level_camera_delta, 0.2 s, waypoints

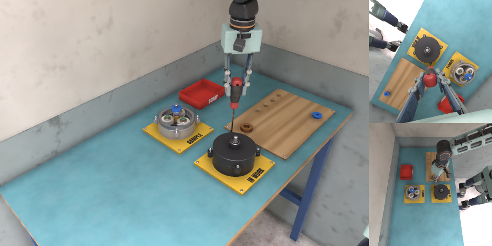R 145 485 812, 0 100 0, -100 0 -7, 31. Base. Camera 1583, -1 60 80, 100 1 0

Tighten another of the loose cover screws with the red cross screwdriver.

R500504500500501500469
